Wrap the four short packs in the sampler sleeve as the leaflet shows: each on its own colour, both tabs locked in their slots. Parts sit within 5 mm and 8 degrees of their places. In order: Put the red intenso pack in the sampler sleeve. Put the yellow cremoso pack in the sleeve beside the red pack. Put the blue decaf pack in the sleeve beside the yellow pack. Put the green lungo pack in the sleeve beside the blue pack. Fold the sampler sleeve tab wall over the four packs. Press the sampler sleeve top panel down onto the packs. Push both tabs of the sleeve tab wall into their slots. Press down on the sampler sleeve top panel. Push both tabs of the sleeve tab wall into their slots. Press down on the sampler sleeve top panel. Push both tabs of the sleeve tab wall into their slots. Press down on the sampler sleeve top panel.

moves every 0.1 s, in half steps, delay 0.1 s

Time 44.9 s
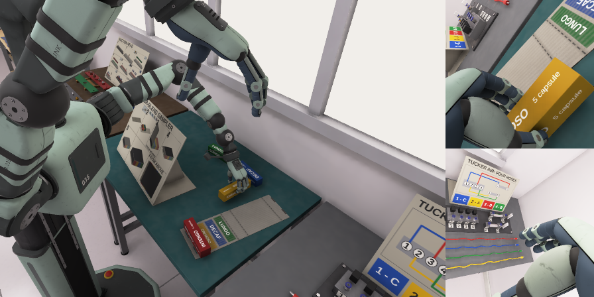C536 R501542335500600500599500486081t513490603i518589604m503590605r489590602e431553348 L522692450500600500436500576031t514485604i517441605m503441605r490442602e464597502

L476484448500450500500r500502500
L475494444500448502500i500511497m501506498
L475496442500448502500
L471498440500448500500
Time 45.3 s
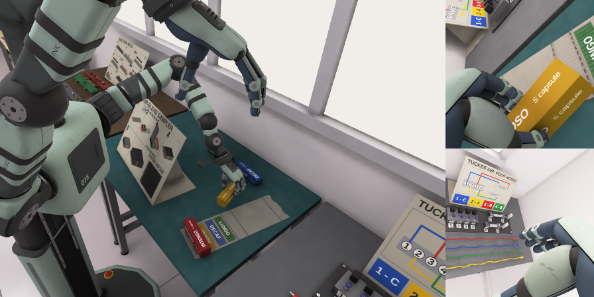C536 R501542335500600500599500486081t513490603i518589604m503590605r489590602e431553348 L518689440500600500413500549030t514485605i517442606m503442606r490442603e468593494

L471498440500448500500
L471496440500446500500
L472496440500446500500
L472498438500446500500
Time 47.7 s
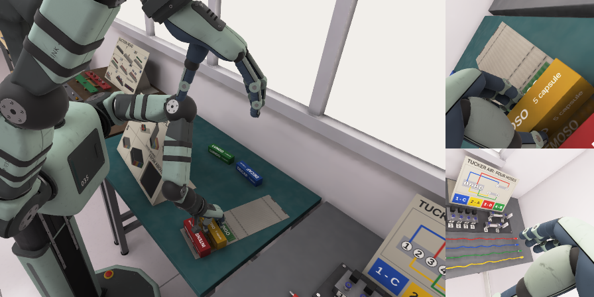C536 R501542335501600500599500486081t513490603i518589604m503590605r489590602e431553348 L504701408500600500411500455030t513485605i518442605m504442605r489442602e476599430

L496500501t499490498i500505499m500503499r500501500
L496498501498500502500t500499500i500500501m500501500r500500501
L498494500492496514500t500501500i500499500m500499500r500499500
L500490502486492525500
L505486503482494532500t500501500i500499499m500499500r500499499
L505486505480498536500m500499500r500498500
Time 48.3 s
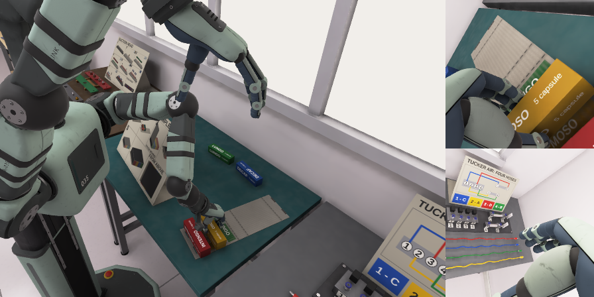C536 R501542334500600500599500486081t513490603i518589604m503590605r489590602e431553348 L503700408485599492414483452035t513488605i518440605m504441605r489441602e478596438

L505486505478500537500t500504500i500495500m500495500r500495500
L503488504480500534500t500505500i500492500m500492500r500491500
L489492496486500521500t500504500
L473496487t499500500i500496500
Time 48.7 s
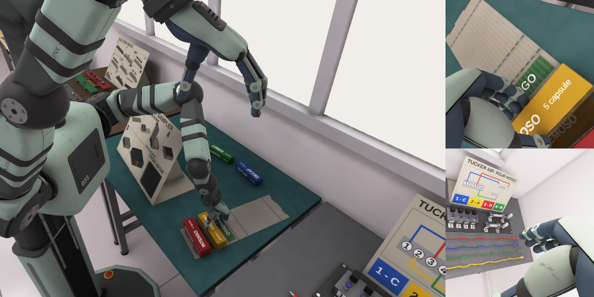C536 R501542335500600500599500486081t513490603i518589604m503590605r489590602e431553348 L504698408465591480420460455044t513491605i518435605m504435605r489435602e479595449

L471498485t500497500
L479498488500500500500
L487500494
L491500498
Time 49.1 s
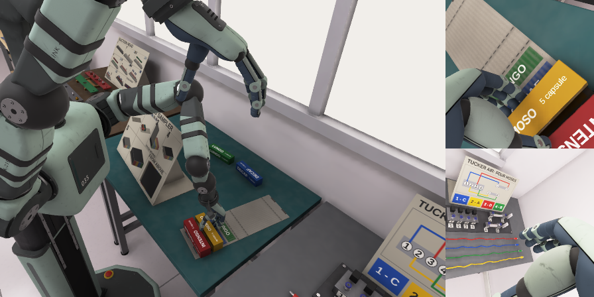C536 R501542334501600500599500486081t513490603i518589604m503590605r489590602e431553348 L499697405463591479421458456045t513490605i518432605m504432605r489432602e479595448

hold
hold
hold
hold
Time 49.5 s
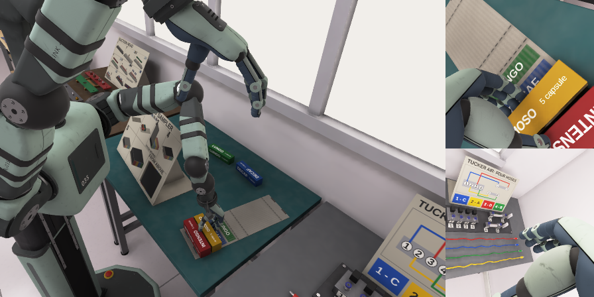C536 R501542335500600500599500486081t513490603i518589604m503590605r489590602e431553348 L498698405463591479421458456044t513489605i518432605m504432605r489432602e479595448

hold
L492498500
L487496496
hold
hold
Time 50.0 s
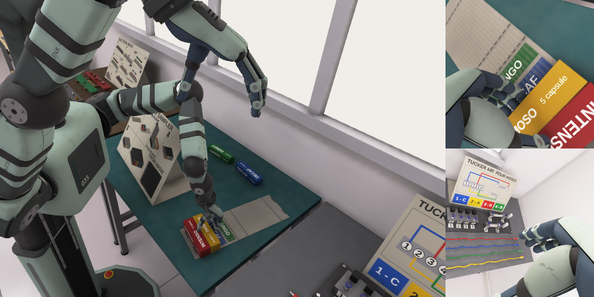C536 R501542335500600500599500486081t513490603i518589604m503590605r489590602e431553348 L497697405463591479421458456044t513489605i518432605m504432605r489432602e479594448

hold
hold
L500472502506500491500t500504500i500497500m500497500r500497500
L503446507512500479500t500506500i500494500m500494500r500495500
L513438524515498473500i500495500m500495500r500495500
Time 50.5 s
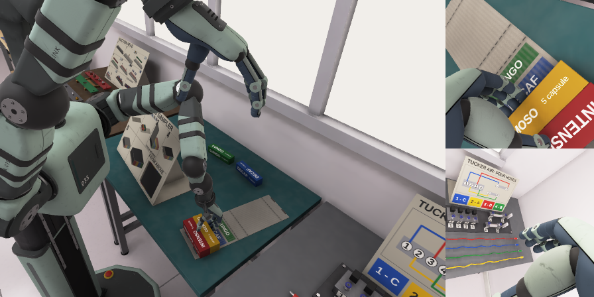C536 R502542335500600500599500486081t513490603i518589604m503590605r489590602e431553348 L498694405467593482419462455047t513490605i518431605m504431605r489430602e477590446

L521452549514498475500
L535474579511496484500
L547492597508496490500e505496560
L552500606504496491500
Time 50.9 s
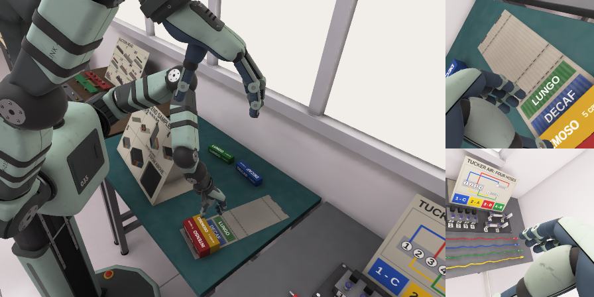C536 R501542334501600500599499486081t513490603i518589604m503590605r489590602e431553348 L504686417482598490416479451055t513495605i518427605m503427605r489426602e475584452

L552502606504496491500
L550500603505496493500
L549500601505496493500
L549500601504496491500
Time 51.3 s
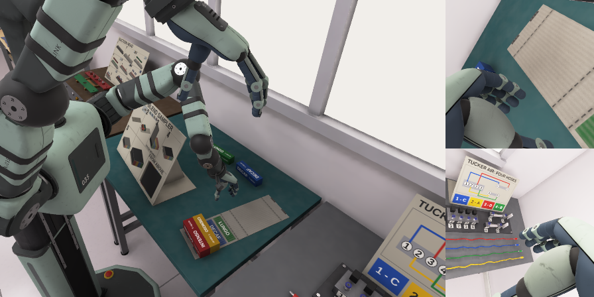C536 R502542335500600500599500486081t513490603i518589604m503590605r489590602e431553349 L516686438487599492416485448055t513495605i518427605m503427605r489426602e475585466

L549500601506496491500
L549500601506496491500
L550500603505496493500e492518552
L552498602505496493500e492522552
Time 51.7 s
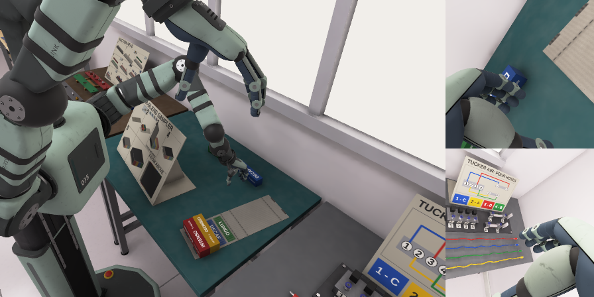C536 R501542335500600500599500486081t513490603i518589604m503590605r489590602e431553348 L528687462494600496417493445055t513495605i518427605m503427605r489426602e473587477

L549500601504496491500e494522542
L546508595506496491500e498524531
L541518588505496493500
L527532558503498495500
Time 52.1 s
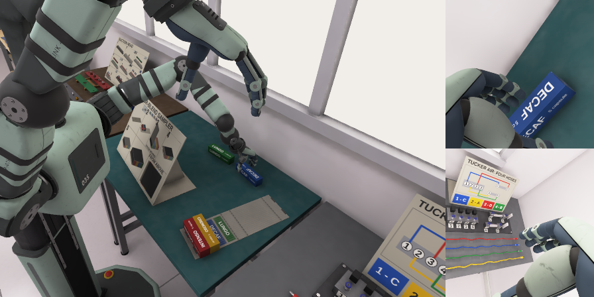C536 R501542335500600500599500486081t513490603i518589604m503590605r489590602e431553348 L539689482499600499418498442055t513495605i518427605m503427605r489426602e472592485

L513540528
L503528507
L498508500
hold
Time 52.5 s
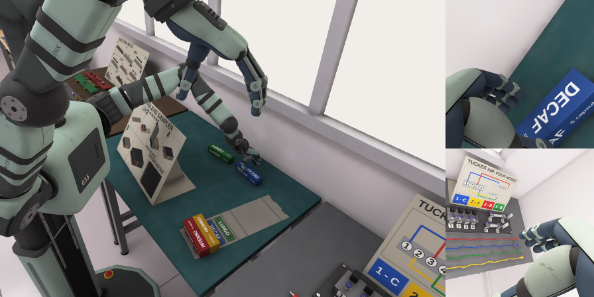C536 R502542335500600500599500486081t513490603i518589604m503590605r489590602e431553348 L541695486500600500418499442055t513495605i518427605m503427605r489426602e474597486

hold
hold
hold
L499498496
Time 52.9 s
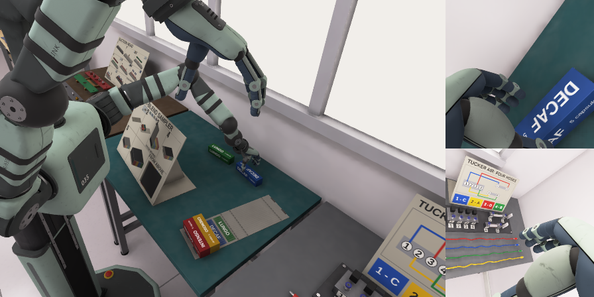C536 R501542335501600500599499486081t513490603i518589604m503590605r489590602e431553348 L541695486500600500418500442055t513495605i518427605m503427605r489426602e474596486

hold
L497498496
hold
hold
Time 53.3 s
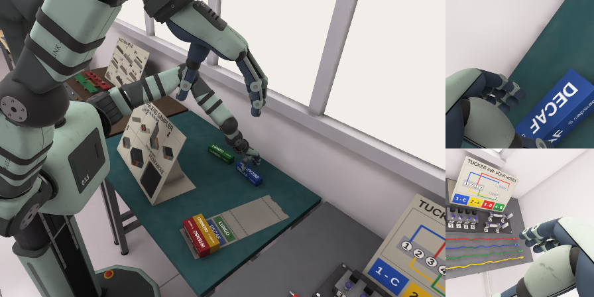C536 R501542335500600500599500486081t513490603i518589604m503590605r489590602e431553348 L541695485500600500418500442055t513495605i518427605m503427605r489426602e474596486

hold
L497506496t500498500i500503500m500504500r500504500
L497516496t500496500i500505500m500505500r500505500
L497524496m500505500r500505500
L498526498t500496500i500505500m500505500r500505500
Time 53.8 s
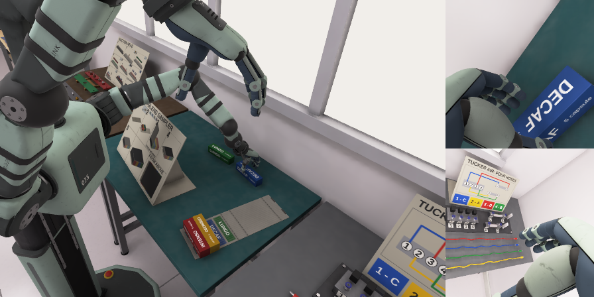C536 R501542335500600500599500486081t513490603i518589604m503590605r489590602e431553348 L541698485500600500418500442048t513492605i518431605m504431605r489431602e475599485

L498522498t500497500i500505500m500505500r500505500
L498514498t500496500i500505500m500505500r500505500
L498506498t500496500i500505500m500505500r500505500
L498502498t500496500i500505500m500505500r500505500
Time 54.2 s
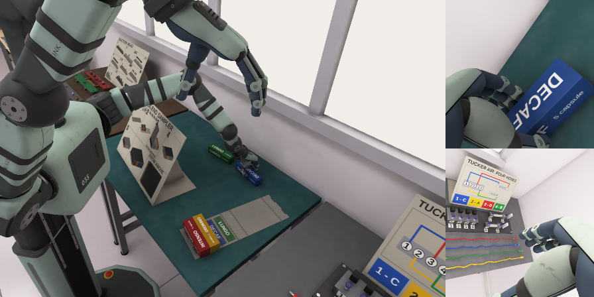C536 R502542335500600500599500486081t513490603i518589604m503590605r489590602e431553348 L541702485500600500418500442038t513488605i518437605m504438606r489437602e476601484

Lt500496500i500505500m500505500r500505500
Lt499495500i500505500m500506500r500505500
Lt499500500i500505500m500501500r500505500
L498494498t500496499i500502499m500501499
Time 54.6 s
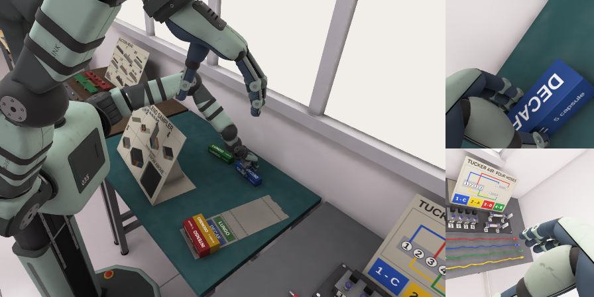C536 R501542335500600500599500486081t513490603i518589604m503590605r489590602e431553348 L541702485500600500418500442033t513487605i518441606m504441606r489441602e476601484

L497472496t501488498i500504499m500502499r500502500
L494446489t501480496i499507498m500505498r500502499
L483436463500502500500t501480496i499508498r500503499
L469444431500504500500i500510498m500506498
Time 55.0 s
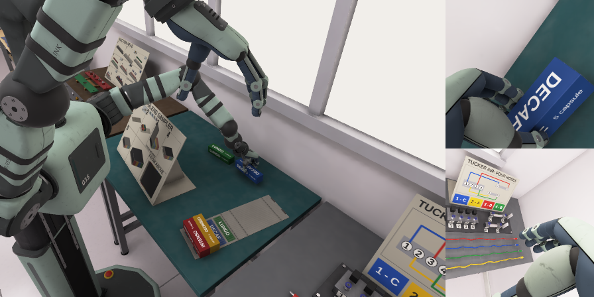C536 R502542335500600500599500486081t513490603i518589604m503590605r489590602e431553348 L539692480500600499418500443031t514485604i517441605m503441605r489442602e474595484

L460464406t500482496r501503499
L458484396500504500500i500511497
L456496394500504500500
L456498394500504500500e515498440
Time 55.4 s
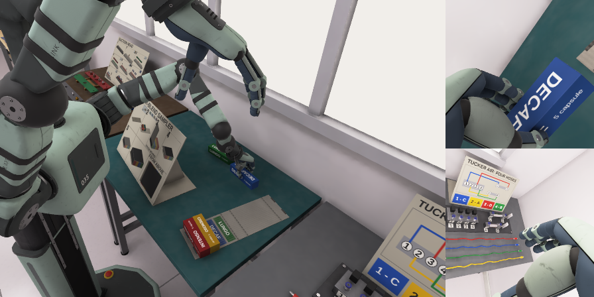C536 R501542335500600500599500486081t513490603i518589604m503590605r489590602e431553348 L531689462500600500416500445030t514485605i518442605m503442605r490442602e475589475

L456498394500504500500
L456498396500504500500
L454496397500504500500
L454496395500504500500
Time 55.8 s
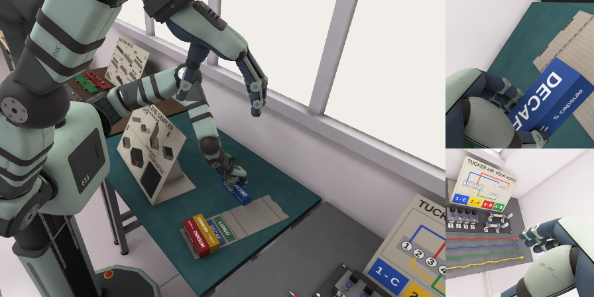C536 R501542335500600500599500486081t513490603i518589604m503590605r489590602e431553348 L522689440501600500415500447030t514485605i518442605m503442605r490442602e477589460

L456498394500506502500
L456500396
L459510402500504500500
L463524413500504500500
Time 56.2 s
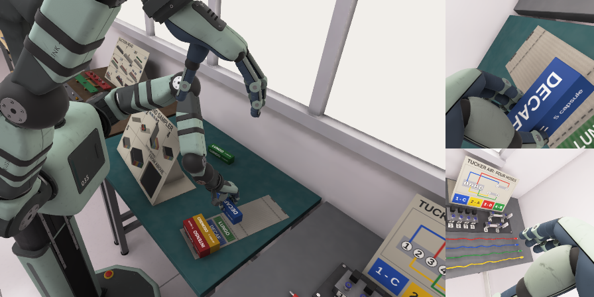C536 R501542335500600500599500486081t513490603i518589604m503590605r489590602e431553348 L513690417500600500413500451030t514485605i518442605m503442605r490442602e477590443

L476536446
L488542478
L495528497
L498510502
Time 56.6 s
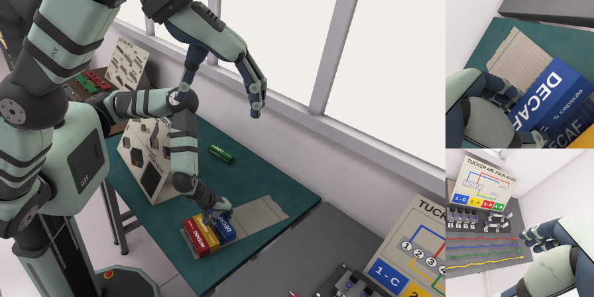C536 R501542334500600500599500486081t513490603i518589604m503590605r489590602e431553348 L510697411500600500413500451030t514485605i518442605m503442605r490442602e477596434

Lt499481496i500510498r500502500
hold
hold
hold
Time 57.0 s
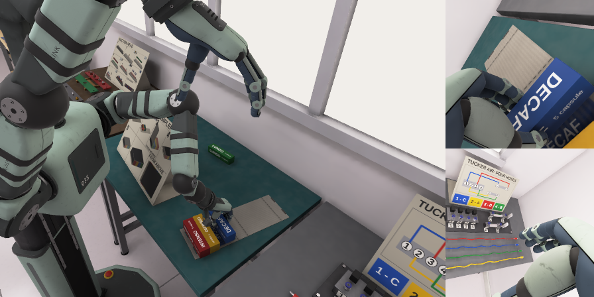C536 R501542335501600500599500486081t513490603i518589604m503590605r489590602e431553348 L510697412500600500413500451030t513485605i518442605m503442605r489442603e477596435

hold
L498500502
Le506508509
L498498502
hold
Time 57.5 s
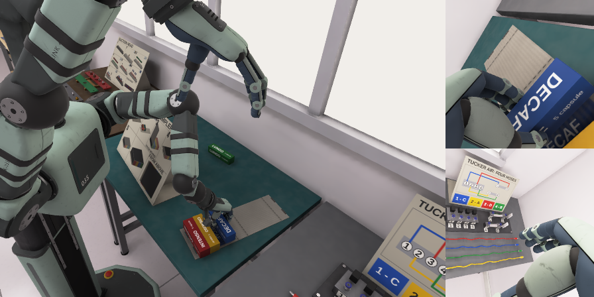C536 R501542334500600500599500486081t513490603i518589604m503590605r489590602e431553349 L510697412500600500413500451030t513485605i518442605m503442605r489442603e477597436

hold
L499508504500502498500
L501516506500506498500
L501518506
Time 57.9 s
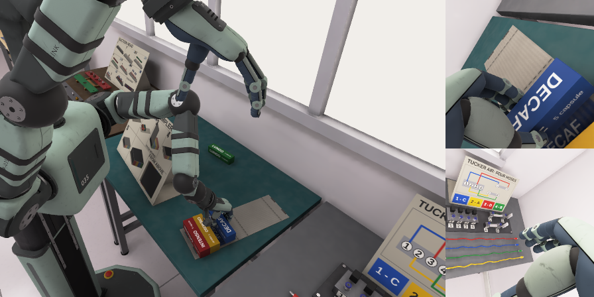C536 R501542335501600500599500486081t513490603i518589604m503590605r489590602e431553349 L510698412500600500412500452030t513485605i518442605m503442605r489442603e478598436

L501514504
L498510500
hold
hold
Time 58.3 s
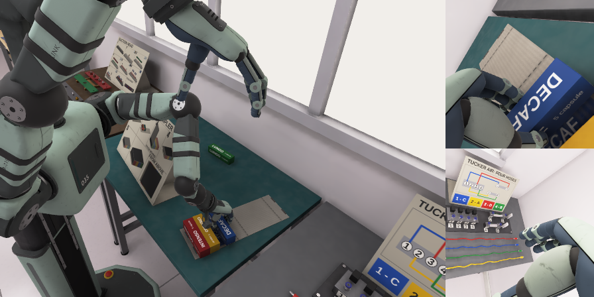C536 R501542335500600500599500486081t513490603i518589604m503590605r489590602e431553349 L511701412500600500411500454030t513485605i518442605m503442605r489442603e478600436

hold
Lr500504499
hold
Lt500486497i499507498m500504499r500503499
L496498501t500495500i500502500m500501500r500501500
L496498501498500502500t500501500i500499500m500499500r500499500
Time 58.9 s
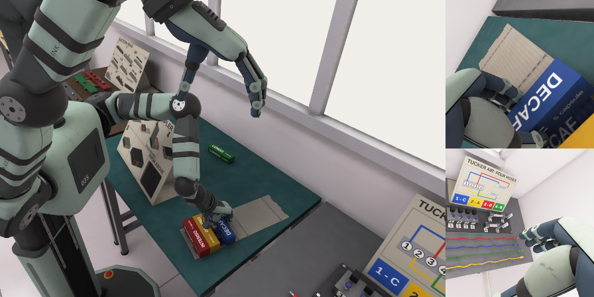C536 R501542335500600500599500486081t513490603i518589604m503590605r489590602e431553349 L511701412500600500411500454031t513485605i518442605m503442605r489442602e478600435

L498494500492498514500
L500488502486494525500i500499500m500499500r500498500
L505484503482496532500t500500499i500499500m500499500
L505484505480500536500t500502500i500497500m500497500r500496500
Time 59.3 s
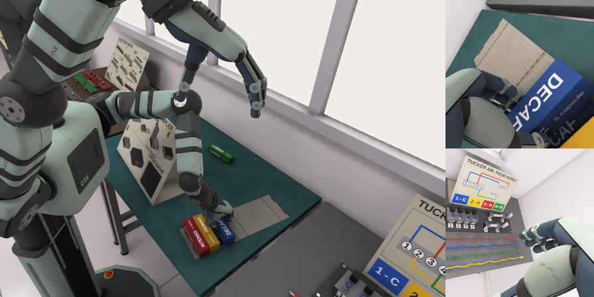C536 R501542334501600500599500486081t513490603i518589604m503590605r489590602e431553349 L510700412489599494413487452035t513487605i518440606m503440605r489440603e479598443

L505484505478500537500t500506500i500492500m500493500r500492500
L501486504478500535500m500493500r500492500
L487492496486500523500t500502500
L473496487t500498500
